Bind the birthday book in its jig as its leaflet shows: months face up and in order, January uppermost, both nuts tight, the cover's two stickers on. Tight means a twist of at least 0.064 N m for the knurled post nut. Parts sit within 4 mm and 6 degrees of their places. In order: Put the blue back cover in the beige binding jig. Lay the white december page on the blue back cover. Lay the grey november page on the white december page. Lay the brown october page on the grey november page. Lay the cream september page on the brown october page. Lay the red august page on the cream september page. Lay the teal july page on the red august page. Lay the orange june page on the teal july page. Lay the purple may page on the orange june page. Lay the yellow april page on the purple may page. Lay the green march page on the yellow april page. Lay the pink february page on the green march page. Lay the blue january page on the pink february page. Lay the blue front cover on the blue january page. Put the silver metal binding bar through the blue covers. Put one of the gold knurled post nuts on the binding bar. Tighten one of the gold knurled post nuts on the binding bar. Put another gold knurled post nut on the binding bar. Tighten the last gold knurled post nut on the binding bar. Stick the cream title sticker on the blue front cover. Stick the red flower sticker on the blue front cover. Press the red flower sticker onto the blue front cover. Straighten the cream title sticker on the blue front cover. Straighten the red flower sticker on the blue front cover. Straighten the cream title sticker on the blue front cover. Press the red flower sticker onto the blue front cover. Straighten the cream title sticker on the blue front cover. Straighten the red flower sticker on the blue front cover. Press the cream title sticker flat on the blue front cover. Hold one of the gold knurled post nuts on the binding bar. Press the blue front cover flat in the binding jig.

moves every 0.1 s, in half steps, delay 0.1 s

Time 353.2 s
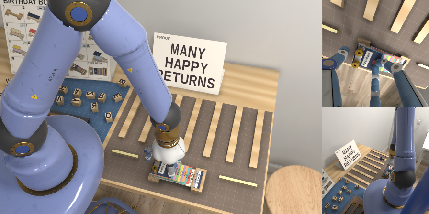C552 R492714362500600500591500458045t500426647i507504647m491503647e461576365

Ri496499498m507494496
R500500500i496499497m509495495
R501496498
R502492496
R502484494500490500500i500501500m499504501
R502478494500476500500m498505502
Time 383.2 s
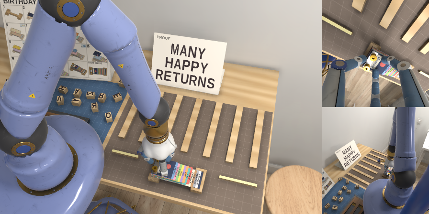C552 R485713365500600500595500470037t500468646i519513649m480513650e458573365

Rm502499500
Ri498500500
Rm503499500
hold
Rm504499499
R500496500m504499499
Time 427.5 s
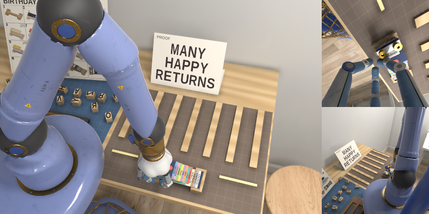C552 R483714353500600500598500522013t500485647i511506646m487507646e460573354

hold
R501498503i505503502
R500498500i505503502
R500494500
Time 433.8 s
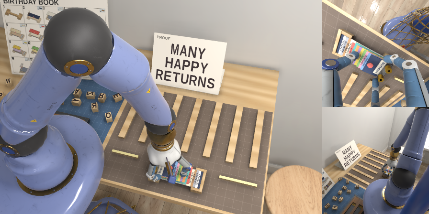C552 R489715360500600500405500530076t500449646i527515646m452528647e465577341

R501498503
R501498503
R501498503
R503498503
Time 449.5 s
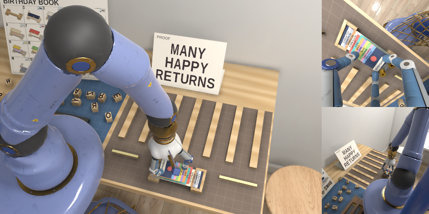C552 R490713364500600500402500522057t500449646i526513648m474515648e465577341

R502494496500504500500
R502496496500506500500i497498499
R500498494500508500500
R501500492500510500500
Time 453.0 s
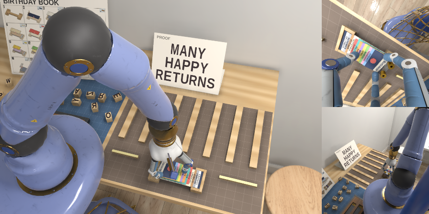C552 R490714363500600501405500530062t500449646i530513647m472516648e464577341

Ri509505501
hold
Ri507504500m500500501
Ri506503499
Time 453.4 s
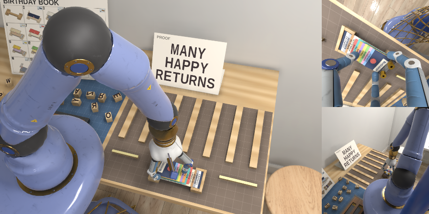C552 R490714363500600500405500530068t500449646i539518649m472516648e464577341

Ri505503499
hold
hold
hold
R500500500
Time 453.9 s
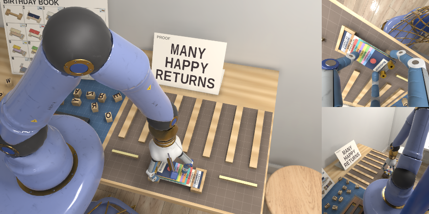C552 R490714363500600501405500530073t500449646i544521648m472516648e464577341

R500498500498498499500
R503496499498494499500
R503496497500492500500
R505498498500486500500
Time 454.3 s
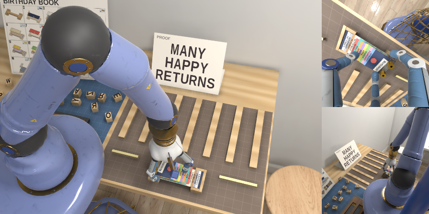C552 R490713363500600500404500527073t500449646i544521648m471516649e464576341

R505500498500480500500
R506500500500478500500
R507500499500480500500
R503500497500486500500
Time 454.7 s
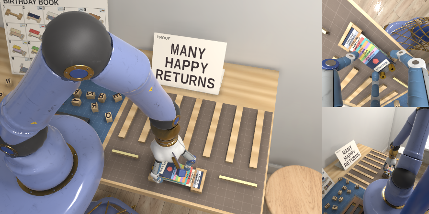C552 R492713362500600500401500513073t500449646i544521648m471516649e464577339

hold
hold
hold
R499498502499496493500
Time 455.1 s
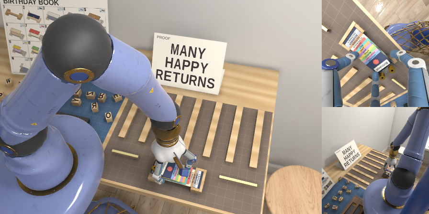C552 R492713362500600500400500508073t500449646i544521648m471516649e465577338

R498496504495490487500
R498496506493486484500
R498496504495486485500
R499498502502492490500
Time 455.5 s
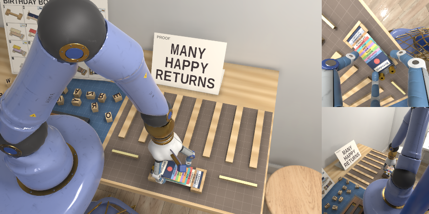C552 R492712363510600497400510500073t500449646i544521648m471516649e462575345

R500502500510498496500
R499504497512498496500
R499504497512498496500
R500502500
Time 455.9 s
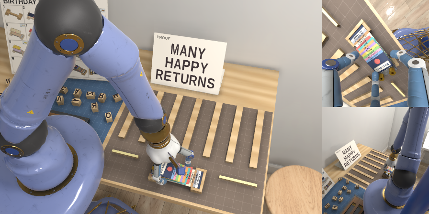C552 R492713363514599504401514498073t500449646i545521648m471516649e461573348

R501502498503500499500
hold
hold
hold
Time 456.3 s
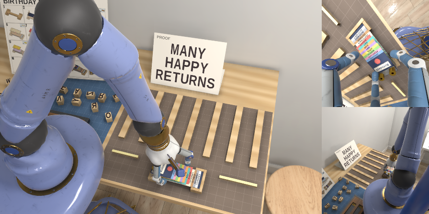C552 R492713363514599507401515498073t500449646i545521648m472516649e461573348

hold
R502500501
R503500503
hold
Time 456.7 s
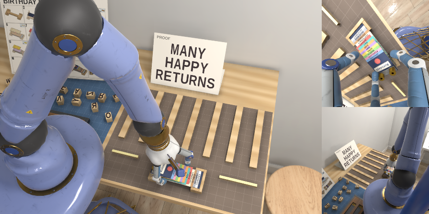C552 R492713363514599507401515498072t500449646i545521648m472516649e461574348

R502500501
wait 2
R504500502
Rm500500501
R503500503
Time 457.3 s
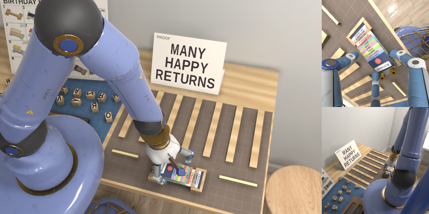C552 R492713363514599507401514498072t500449646i545521648m473517649e461574348

R503500503m499499500
hold
R504500502
hold
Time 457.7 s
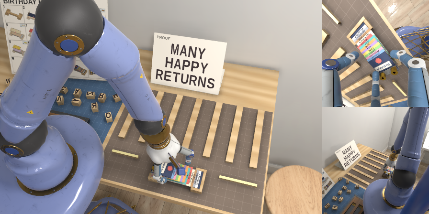C552 R492713364514599507401514498071t500449646i545521648m474516648e461574348

hold
R501498498
R501496498
R501494498495500502500
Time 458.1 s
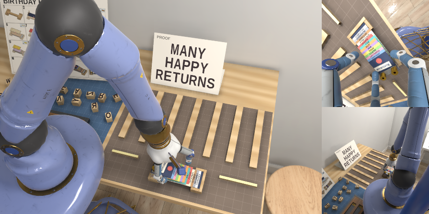C552 R492713364514599507401515498072t500449646i545521648m473516648e461574348

R501494498488498502500
R503496499486494503500
R504496502488494504500
R503496499492494503500
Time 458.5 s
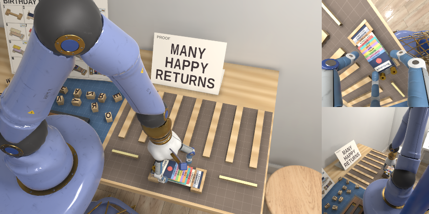C552 R493712364512599499401512494072t500449646i545521648m472516649e461573348

R501498498496494500500
hold
hold
hold
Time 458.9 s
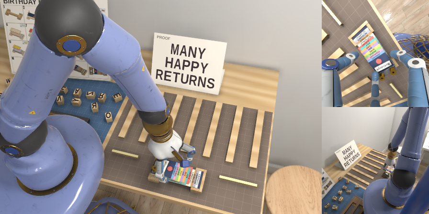C552 R493712363512599496401512491072t500449646i545521648m472516649e461574348

Ri506508499
hold
Ri507507499
Ri505504499
hold
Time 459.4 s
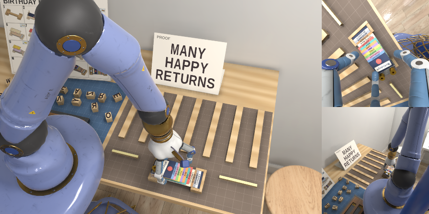C552 R493712363512599496401512491077t500449646i550528647m472516649e461574348

hold
Ri501501500
hold
hold
R500502500507500499500
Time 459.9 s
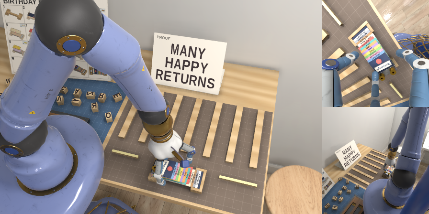C552 R493712363512599496401512491080t500449646i553531646m472516649e461574348

R498504499512500498500
R496506498512500496500
R496506498512504496500
R494502498510512497500
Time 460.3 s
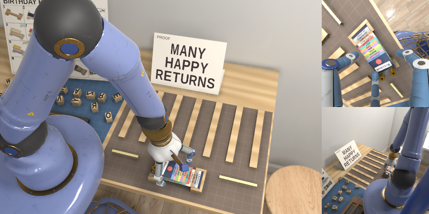C552 R493712363514599503401514492080t500449646i553531646m472516649e461574347

R493500495506522500500
R493502497504526502500
R493502497504526502500
R492500499504528502500
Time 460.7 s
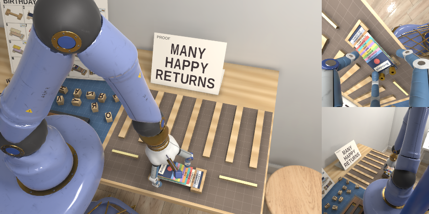C552 R491713362515599507401514507080t500449646i553531646m472516649e460573350

R494500498504526502500
R496502498501514503500
hold
R500500500500500500500
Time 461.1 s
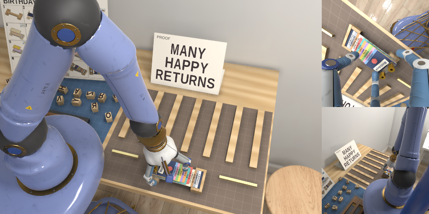C552 R490713362515599507404513524080t500449646i553531646m472516649e460573351

hold
hold
hold
R499496502495502502500
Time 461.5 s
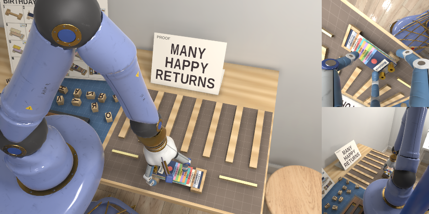C552 R490713362515599507404513524080t500449646i553531646m472516649e460573352

R499494502490504504500
R499496502488504504500
R498496504488502504500
hold
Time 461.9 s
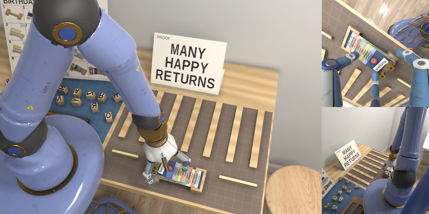C552 R490712362512599499404512525080t500449646i553531646m472516649e460573352

R500498500497502501500
hold
hold
Ri495497500
Ri491495500
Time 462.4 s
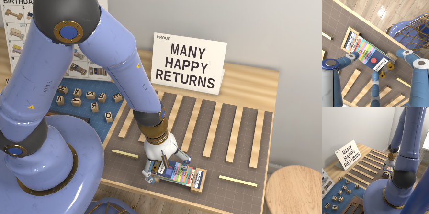C552 R490712362511599497404512526080t500449646i553531646m472516649e459573353

Ri493496501
Ri495497501
Ri495497501
Ri495497501
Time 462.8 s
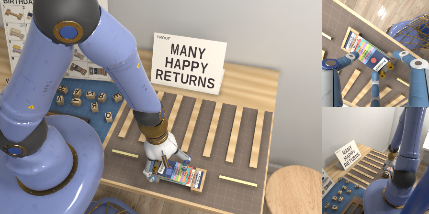C552 R490712362511599497404512526074t500449646i546526647m472516649e459573353

Ri495497501
Ri495497501
Ri494497500
Ri494497500
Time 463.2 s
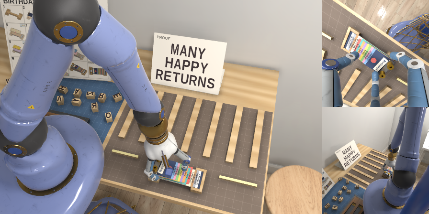C552 R490712362511599497404512526070t500449646i540523648m472516649e459573353

Ri494497500
Ri495497500
Ri495497500
Ri495497500
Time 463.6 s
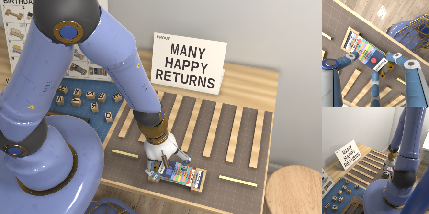C552 R490712362511599497404512526065t500449646i534520648m472516649e459573353

Ri495497500
Ri495497500
Ri495497499
Ri494496499
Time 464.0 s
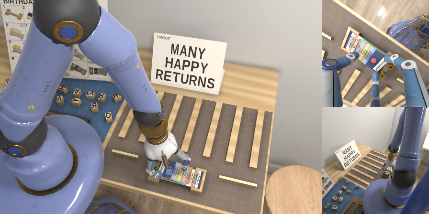C552 R490712362511599497404512526060t500449646i527516648m472516649e459573353

Ri495497499
Ri495497499
Ri495497499
hold
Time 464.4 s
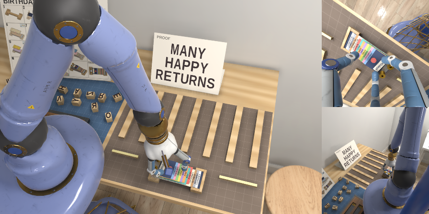C552 R490712362511599497404512526055t500449646i521512647m472516649e459573353

Ri497498500
hold
hold
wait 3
R500500500500506500500
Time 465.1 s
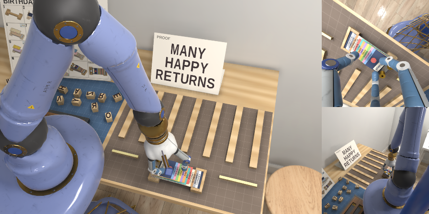C552 R490712362511599497404512526052t500449646i517510647m472516649e459573353

R498500499501510498500
R496502498503510499500
R496502498504508500500
R498502499504506500500
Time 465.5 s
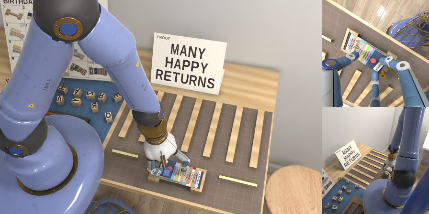C552 R489712362512599497406512532052t500449646i517510647m472516649e459573354

R498502499503502499500
R498502499503500499500
R500502500505498498500
hold
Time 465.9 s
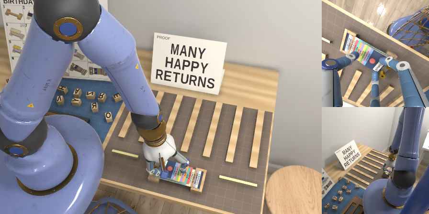C552 R489713362512599499407512534052t500449646i517510647m472516649e459573354

hold
Rm494503500
hold
Ri501501501
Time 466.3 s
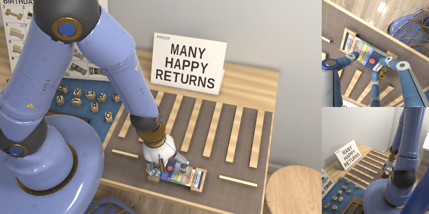C552 R489713362513599501407512534052t500449646i516509646m472515649e459573354

Ri502501501m495503500
Rm498501500
Ri503501501
Ri503501502
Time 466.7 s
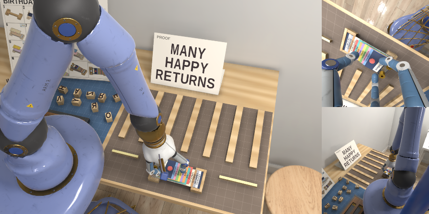C552 R489713362513599501407512534057t500449646i516509647m465519649e459573354

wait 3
Ri503502501
R502500501
R502498501i504503501
hold
R501498498
R501496498i499500500
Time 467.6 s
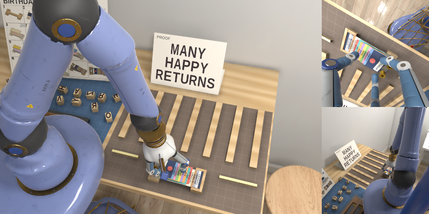C552 R489713362513599501407512534059t500449646i518511647m465519649e459572354

R500496500i498498499
R500494500m500501499
R500494500
R500496500m499501499
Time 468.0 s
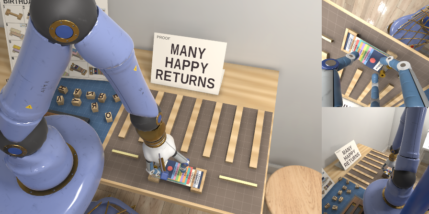C552 R489712362513599501407512534058t500449646i518510647m465519648e458572352

Ri499500500m499501499
hold
hold
R501500509
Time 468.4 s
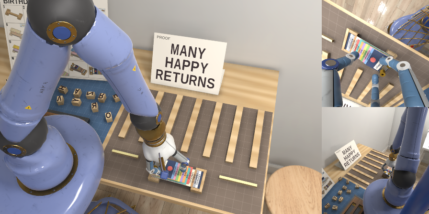C552 R489711362513599501407512534058t500449646i517510647m464520647e458572352

R502500516
R503502519
R503504519
R502506512
